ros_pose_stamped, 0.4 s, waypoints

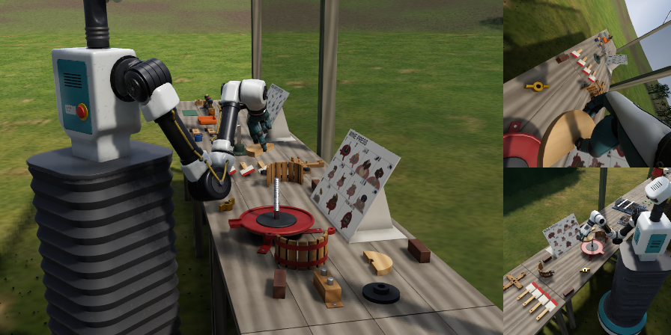R 432 -229 262, 25 -19 -95, 61 79 0, 44, tips 15 17 124, 24 75 126, 6 76 125, -10 43 56, -22 42 51. Base. Camera -922 -1319 684, 74 62 -28, 64 -77 -1
pose: {position: {x: 0.4319, y: -0.2293, z: 0.2617}, orientation: {x: 0.321, y: 0.934, z: -0.052, w: 0.152}}
gripper: {position: 0.0438}
thumb: {thumb_x: 0.0148, thumb_y: 0.0168, thumb_z: 0.1243}
index: {index_x: 0.0240, index_y: 0.0754, index_z: 0.1255}
middle: {middle_x: 0.0061, middle_y: 0.0757, middle_z: 0.1252}
ring: {ring_x: -0.0100, ring_y: 0.0432, ring_z: 0.0557}
little: {little_x: -0.0218, little_y: 0.0419, little_z: 0.0510}
base: {forward: 0.0000, left: 0.0000, turn_left: 0.000}

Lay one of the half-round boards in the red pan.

pose: {position: {x: 0.4312, y: -0.2298, z: 0.2621}, orientation: {x: 0.321, y: 0.934, z: -0.052, w: 0.151}}
gripper: {position: 0.0290}
thumb: {thumb_x: 0.0178, thumb_y: 0.0398, thumb_z: 0.1193}
index: {index_x: 0.0227, index_y: 0.0636, index_z: 0.1235}
middle: {middle_x: 0.0058, middle_y: 0.0648, middle_z: 0.1223}
ring: {ring_x: -0.0101, ring_y: 0.0435, ring_z: 0.0555}
little: {little_x: -0.0215, little_y: 0.0419, little_z: 0.0510}
base: {forward: -0.0434, left: -0.0623, turn_left: 0.044}
